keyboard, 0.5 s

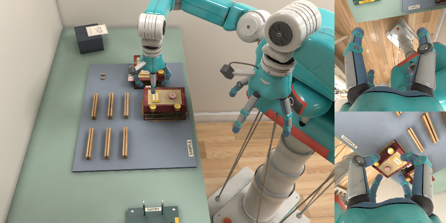R -27 691 732, 1 100 -1, -10 1 100, 61, tips 0 -37 124, 37 0 123, 0 37 123, -37 0 123. L 215 486 432, 0 100 0, -65 0 76, 126, tips 0 73 123, 73 0 123, 0 -73 123, -73 0 123. Base. Camera 883, 2 75 66, 100 -3 0

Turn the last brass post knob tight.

esc
